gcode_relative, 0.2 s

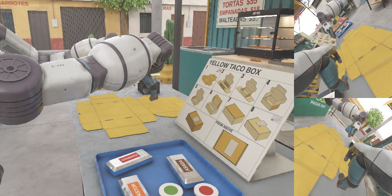R 791 -190 113, 21 12 -97, 0 99 12, 33, tips 24 21 139, 23 95 140, 8 54 93. L 786 195 104, 21 -11 -97, -1 99 -12, 34, tips 23 -21 139, 24 -96 141, 9 -54 93. Base. Camera 465 -1042 374, 33 90 -28, 94 -35 0

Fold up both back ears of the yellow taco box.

T1 G91 G1 X0.2 Y2.1 Z-22.9 A-0.1 B4.1 C0.7 S33.3
T2 G91 G1 X1.9 Y-4.4 Z-21.9 A-0.1 B4.0 C-0.8 S33.5
